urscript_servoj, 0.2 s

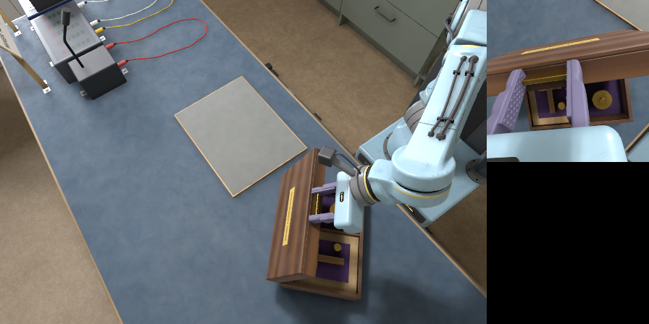R joints 21 9 46 95 -76 82 -119, 542 41 257, 51 -50 -70, -70 -72 0, 44. Torso joints 349. Camera 760 185 890, -20 -41 -89, -83 56 -7
servoj([0.3628, 0.1525, 0.8103, 1.6595, -1.3226, 1.4227, -2.0792])
rq_move(100)
set_torso([0.349])

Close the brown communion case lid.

servoj([0.3184, 0.1088, 0.8342, 1.7532, -1.3027, 1.4357, -1.9850])
rq_move(124)
